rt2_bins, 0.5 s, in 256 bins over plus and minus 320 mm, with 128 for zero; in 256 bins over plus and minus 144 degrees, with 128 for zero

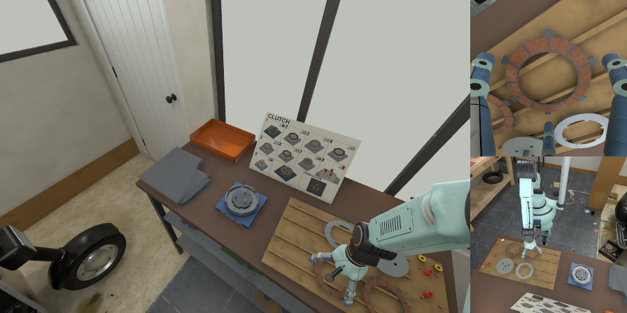R 392 91 45, 0 0 -100, 83 56 0, 142, tips 0 -83 147, 71 41 146, -71 41 147. Base. Camera 36 256 776, 59 40 -70, 56 -83 0

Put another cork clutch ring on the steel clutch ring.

0 128 128 120 128 128 128 0 128 128 128 128 128 128 128 128 128 128 128 128
